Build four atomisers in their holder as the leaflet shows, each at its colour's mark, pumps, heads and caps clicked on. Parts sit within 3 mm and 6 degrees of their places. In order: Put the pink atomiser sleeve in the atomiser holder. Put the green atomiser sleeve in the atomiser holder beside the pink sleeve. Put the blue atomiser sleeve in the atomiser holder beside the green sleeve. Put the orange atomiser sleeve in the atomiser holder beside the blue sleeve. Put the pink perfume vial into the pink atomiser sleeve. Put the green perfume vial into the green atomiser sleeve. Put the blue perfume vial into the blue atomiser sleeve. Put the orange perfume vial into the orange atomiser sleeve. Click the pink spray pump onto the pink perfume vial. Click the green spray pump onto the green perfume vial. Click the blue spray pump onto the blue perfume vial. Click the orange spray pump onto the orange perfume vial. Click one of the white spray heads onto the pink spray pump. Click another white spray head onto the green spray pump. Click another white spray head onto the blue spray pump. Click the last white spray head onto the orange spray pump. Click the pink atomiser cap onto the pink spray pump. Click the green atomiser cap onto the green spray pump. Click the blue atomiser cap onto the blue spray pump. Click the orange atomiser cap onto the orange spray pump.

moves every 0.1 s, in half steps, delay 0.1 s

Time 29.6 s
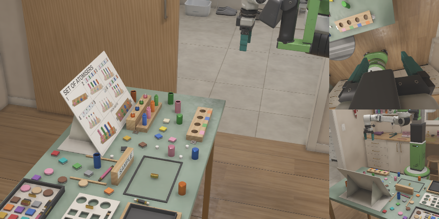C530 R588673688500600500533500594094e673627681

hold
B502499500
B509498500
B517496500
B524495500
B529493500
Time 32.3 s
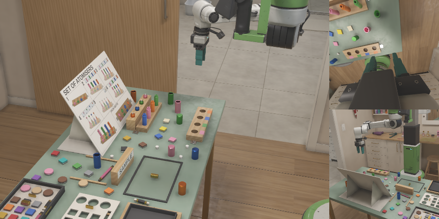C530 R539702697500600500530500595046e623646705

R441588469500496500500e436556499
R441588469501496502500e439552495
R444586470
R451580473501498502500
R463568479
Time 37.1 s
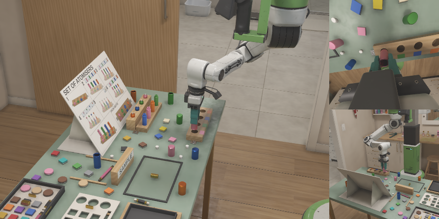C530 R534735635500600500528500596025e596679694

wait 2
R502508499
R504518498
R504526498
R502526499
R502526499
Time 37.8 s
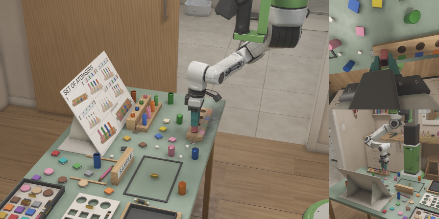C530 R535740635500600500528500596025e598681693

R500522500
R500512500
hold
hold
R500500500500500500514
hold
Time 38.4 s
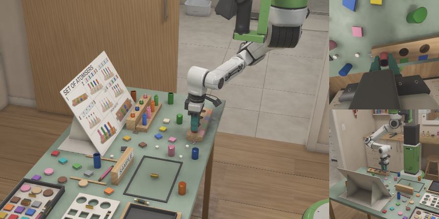C530 R535744635500600500528500596025e598682693

hold
hold
hold
hold
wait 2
R500484500500500500507
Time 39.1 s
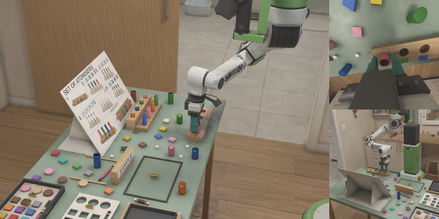C530 R535744635500600500528500596039e598682693

R500466500
R498450505
R494444518
R486450543
R478464570e515454526
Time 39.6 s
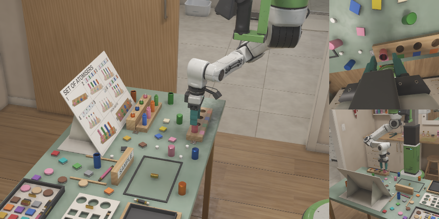C530 R534733638500600500527500596046e598676696

R472480588
R469494596
R467502597
R468504598
R468504598
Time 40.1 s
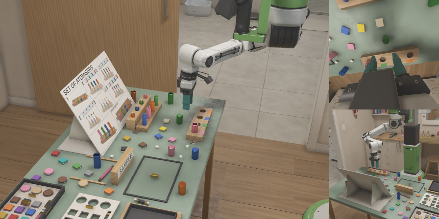C530 R526730662500600500527500596046e603667701

R468506598
R468506598e493476509
R469506596
R469506596
R470508593
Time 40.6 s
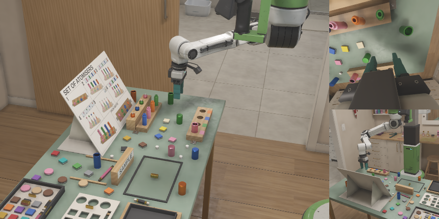C530 R517731689500600500527500596046e601662703

R474510581
R477512564
R485514541
R492516523
R498510510
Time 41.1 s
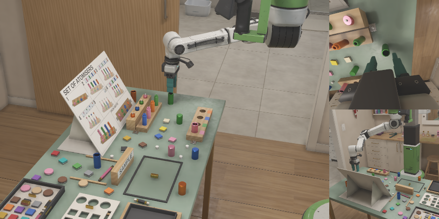C530 R511735706500600500528500596046e596662703

Re498496501
hold
hold
R501512497
R501524497
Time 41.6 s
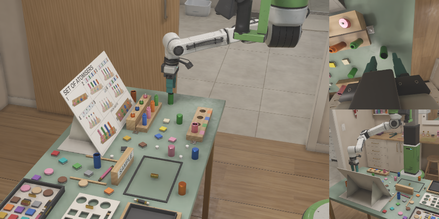C530 R511736707500600500528500596046e596662702

R499534498
R500536500
R500530500
R500520500500498500500
hold
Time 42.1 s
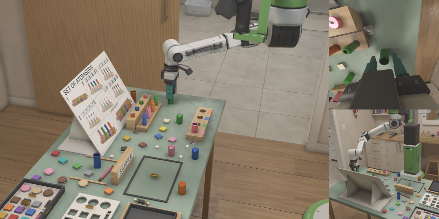C530 R511744707500600500527500596046e595666701

R502502499
hold
hold
R500500500500500500460
R500500500500500500460
R500500500500500500460
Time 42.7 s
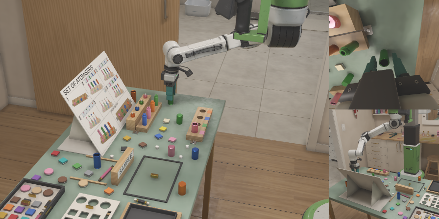C530 R511745707500600500527500596046e595667700

R500498500500500500460
R500498500500500500464
hold
hold
hold
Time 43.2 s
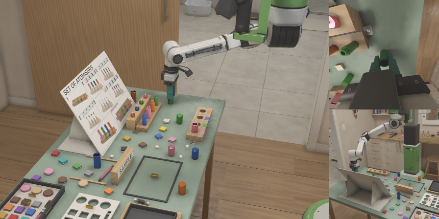C530 R511745707500600500527500596026e595666701

R500484500
R501464497e507476510
R504438494e509464516
R509422485e513460516
R518428462
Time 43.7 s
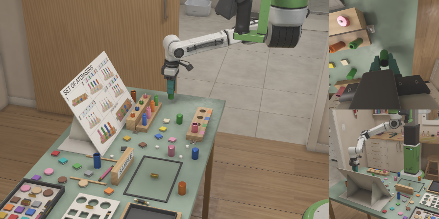C530 R512733705500600500527500596026e597660703

R528448438
R536474422
R542494410
R545508407e525518493
R543512408e521520493
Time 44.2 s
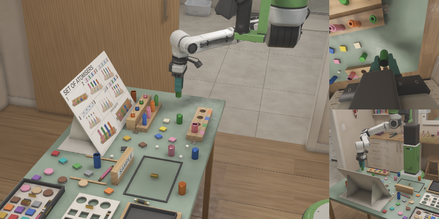C530 R522727685500600500527500596026e606661703

R543514408e518526490
R545514407e514530487
R543514408e507530486
R540518411e503532486
R535520424
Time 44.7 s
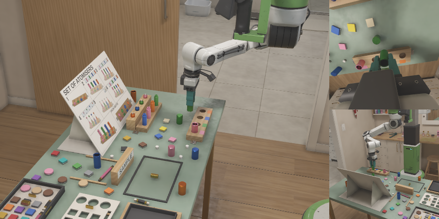C530 R533731660500600500527500596026e609669700

R531520439
R520518459
R510516476
R504510490
hold
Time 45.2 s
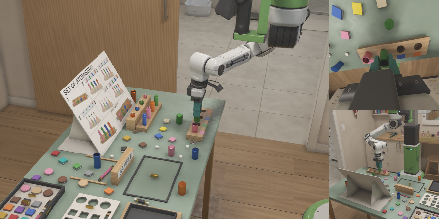C530 R538736650500600500527500596026e609674697

hold
hold
R503510501
R504520500
R504524498
R502526499
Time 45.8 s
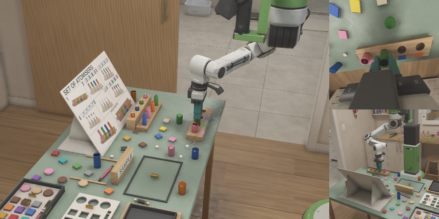C530 R538739650500600500527500596026e610675697

R502526499
R500520500
R500512500
hold
hold
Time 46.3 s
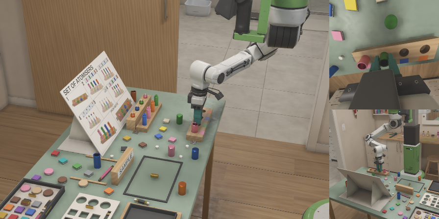C530 R539744650500600500527500596026e610677696

R500500500500500500513
hold
hold
hold
hold
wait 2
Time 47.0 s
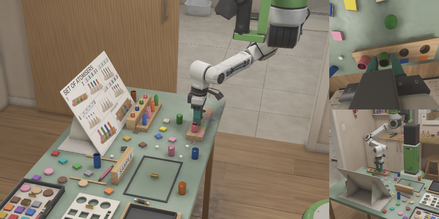C530 R539744650500600500527500596039e610677696

hold
R500482500500500500508
R499462498
R494442496
R482432488
R457440470
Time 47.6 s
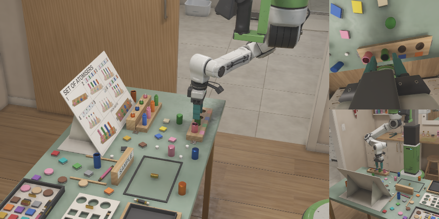C530 R537733649500600500527500596047e607674698

R434458452e398500496
R418478441
R411492438
R408502437
R408506437
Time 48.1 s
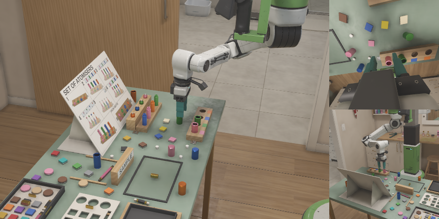C530 R515727634501600500527500596047e577676692

R410506436e397502452
R410506436e402496448
R408506437e406494442
R408506437e412494437
R408506437e415490434
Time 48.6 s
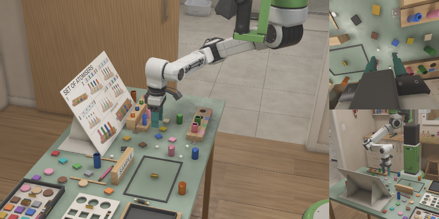C530 R490729616501600500527500596047e551676677

R408506437e421484432
R409506439e425482425
R407504440e430478421
R407504440e432474416
R406504438e437472409
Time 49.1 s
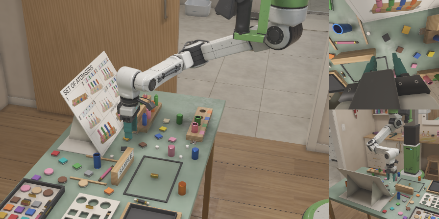C530 R466730599501600500527500596047e530670655

R406506438e442472399
R410508441e449470391
R419510448e459470394
R432512457
R451516473
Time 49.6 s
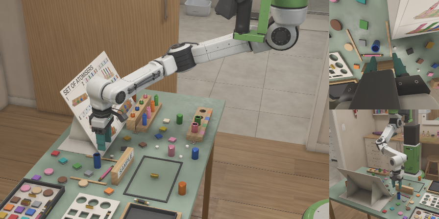C530 R444733584501600500527500596047e517663626

R471516488502500504500
R487508499
hold
hold
hold
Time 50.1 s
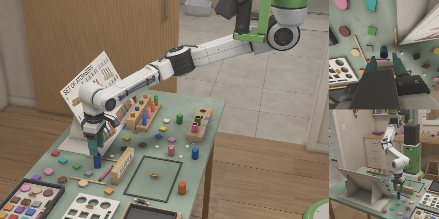C530 R440736582500600500527500596047e516662619

hold
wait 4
R500510500
R500522500
R500534500
R500538500
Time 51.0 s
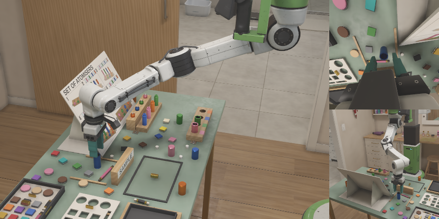C530 R440739582500600500527500596047e517664617

R500532500
R500520500
R500508500
hold
hold
